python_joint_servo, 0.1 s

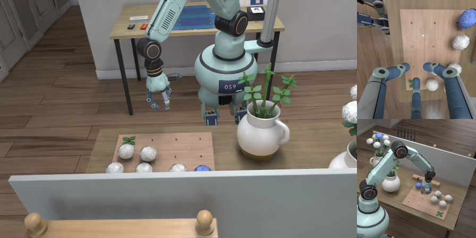R joints 53 31 104 19 46 -27, 306 -369 204, 8 12 -99, 77 -64 -1, 34, tips 0 -25 147, 22 13 147, -22 12 147. Torso joints 285. Base. Camera 1308 -394 930, -78 6 -63, 13 99 -6
arm.servo_j([0.926, 0.532, 1.807, 0.334, 0.800, -0.476])
arm.gripper.move(0.034)
arm.move_thumb(0.000, -0.025, 0.147)
arm.move_index(0.022, 0.013, 0.147)
arm.move_middle(-0.022, 0.012, 0.147)
torso.move(0.285)
base.move(0.000, 0.000, 0.000)

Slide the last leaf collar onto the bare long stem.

arm.servo_j([0.965, 0.636, 1.711, 0.283, 0.779, -0.471])
